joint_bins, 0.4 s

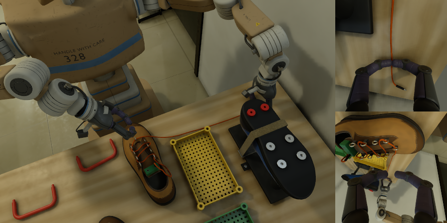R joints 124 13 -94 86 -56 20 -9, 469 29 147, 20 55 -81, -97 -3 -26, 13, tips 0 -15 130, 0 15 131. L joints 117 40 -122 52 -77 23 106, 525 476 -1, 14 -1 -99, -99 -7 -14, 0, tips 0 9 129, 0 -5 131. Torso joints 300. Base. Camera 802 29 794, -45 15 -88, 42 91 -5

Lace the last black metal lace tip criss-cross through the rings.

128 128 128 128 128 128 128 26 128 128 128 128 128 128 131 130 130 135 124 125 130 0 128 128 128 128 128 128 128 128 128 128
